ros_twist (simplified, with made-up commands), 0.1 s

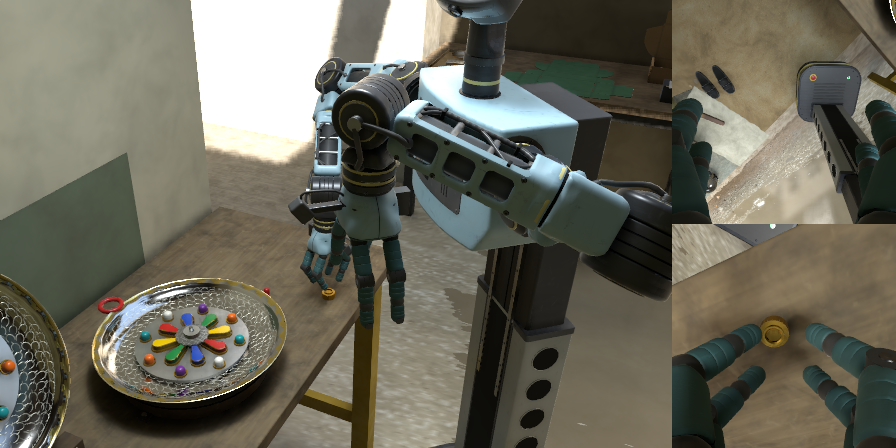R 249 -249 63, 0 0 -100, 88 47 0, 30, tips 18 -23 131, 19 23 131, -19 23 131, -19 -23 131. L 352 323 457, 0 0 -100, 0 -100 0, 112, tips 19 66 131, 19 -66 131, -19 -66 131, -19 66 131. Base. Camera 567 944 919, -24 -83 -50, -96 27 1

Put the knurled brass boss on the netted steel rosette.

right_twist: {linear: {x: 0.006, y: 0.001, z: -0.018}, angular: {x: 0.00, y: 0.00, z: 0.00}}
right_gripper: {position: 0.030}
right_thumb: {thumb_x: 0.000, thumb_y: 0.000, thumb_z: 0.000}
right_index: {index_x: 0.000, index_y: 0.000, index_z: 0.000}
right_middle: {middle_x: 0.000, middle_y: 0.000, middle_z: 0.000}
right_ring: {ring_x: 0.000, ring_y: 0.000, ring_z: 0.000}
left_twist: {linear: {x: 0.004, y: 0.000, z: -0.001}, angular: {x: 0.00, y: 0.00, z: 0.00}}
left_gripper: {position: 0.112}
left_thumb: {thumb_x: 0.000, thumb_y: 0.000, thumb_z: 0.000}
left_index: {index_x: 0.000, index_y: 0.000, index_z: 0.000}
left_middle: {middle_x: 0.000, middle_y: 0.000, middle_z: 0.000}
left_ring: {ring_x: 0.000, ring_y: 0.000, ring_z: 0.000}
cmd_vel: {linear: {x: 0.000, y: 0.000}, angular: {z: 0.00}}
